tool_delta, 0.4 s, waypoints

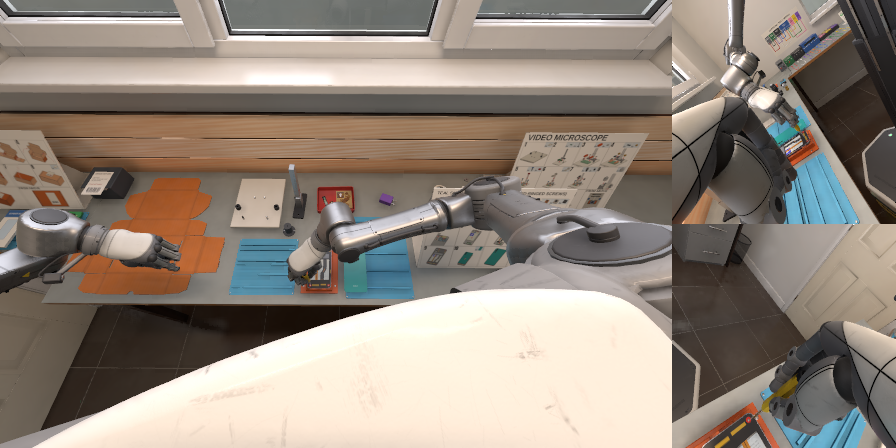R -84 714 231, -1 100 -2, -88 -2 -48, 4, tips 17 42 133, 26 62 135, 7 62 135, -11 36 73. L -408 597 217, 30 95 0, -95 30 0, 0, tips 23 -48 87, 19 -50 134, 6 -47 80, -11 -44 71. Base. Head -18 60. Camera 837, 0 87 50, 100 0 0

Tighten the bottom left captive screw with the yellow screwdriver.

R500500499502503433496t503518493i498490497m499490495r500501499 L499500500501501501500t500499500i499499500m500500500r500500500 B500500500 E501500
